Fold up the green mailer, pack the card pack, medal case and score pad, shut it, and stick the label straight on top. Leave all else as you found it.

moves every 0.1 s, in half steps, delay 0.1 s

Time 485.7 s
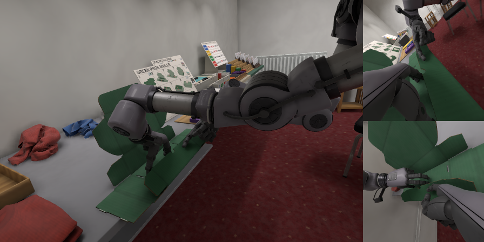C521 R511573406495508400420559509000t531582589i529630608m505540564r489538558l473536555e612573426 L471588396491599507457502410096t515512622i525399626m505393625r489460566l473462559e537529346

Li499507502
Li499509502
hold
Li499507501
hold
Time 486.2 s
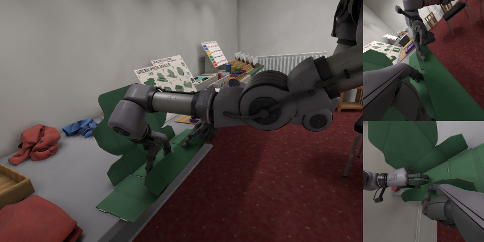C521 R511573406495508400420559509000t531582589i529630608m505540564r489538558l473536555e612573426 L471588396491599507457503410096t515512622i525400626m505394625r489460566l473462559e537529346

hold
Lt502496501i499508502
hold
Li499509502
Li499510502
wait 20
R503504497
R508496494
R517492490495502502500i502514486
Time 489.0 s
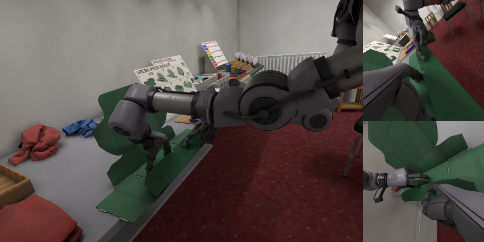C521 R512572405495508400421560509000t531582589i529633606m505540564r489538558l473536555e612573426 L471588396491599507457503410096t515512622i525400626m505394625r489460566l473462559e537529346

R524492489490508511500i502514486 Lt501496501
R524502489487510515500i502513485
R519508489487510515500i502511484
R517510490489510516500i501509486
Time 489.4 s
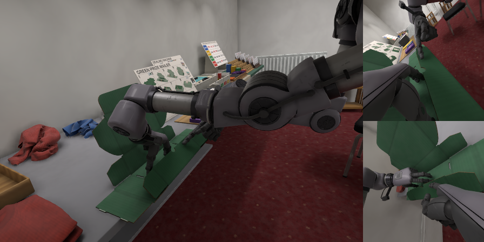C521 R515570403489500401416554509000t531582589i531645595m505540564r489538558l473536555e621575424 L471588396491599507457503410096t515512622i525400626m505394625r489460566l473462559e537529347

R519510489489512516500i501506491
R522514486487514521500i500500501
R526518480485518526500i499494509
R528518474486520524500i499490513
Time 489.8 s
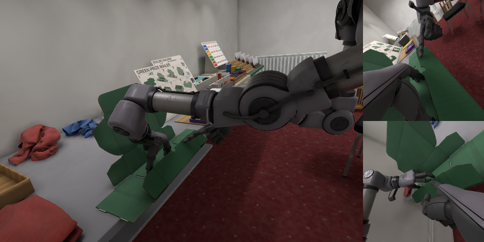C521 R518571400481490402410542513000t531582589i531649589m505540564r489538558l473536555e631576419 L471588396491599507457503410096t515512623i525400626m505394625r489460566l473462559e537529346

R528518470489520520500i498487515
R524518476496514520500i498487512
R526522484502504519500i499494505
R523522492506500517500i501505495
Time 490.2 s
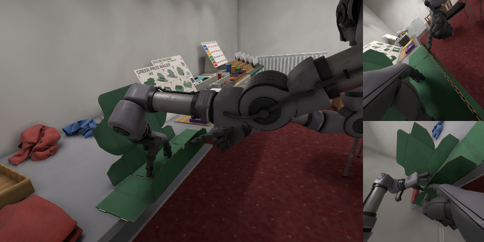C521 R522573395472481406407528522000t531582589i529633607m505540564r489538558l473536555e639575412 L471588396491599507457502410096t515511623i525400626m505394625r489460566l473462559e537529347

R521522493506498517500i501510491
R515514493i501508492
hold
R504502500500500500500i500503496
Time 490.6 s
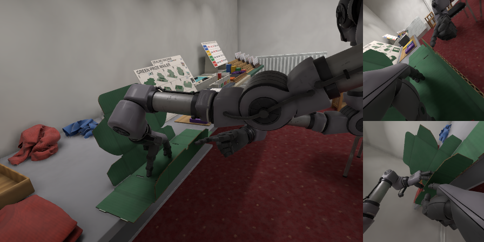C521 R525577394475481405404518522000t531582589i530642599m505540564r489538558l473536555e641575414 L471588396491599507457503410096t515511623i525400626m505394625r489460566l473462559e537529346

Ri500504495
Ri501504494
hold
Ri500502497
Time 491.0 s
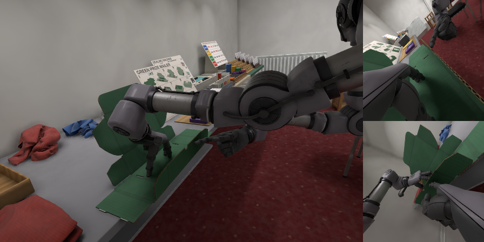C521 R525577394475481405404518522000t531582589i530644595m505540564r489538558l473536555e641575414 L471588396491599507457503410096t515511623i525400626m505394625r489460566l473462559e537529347

R504502498i500500501
R505504498i499496506
Ri499495507
R504502498i500497504
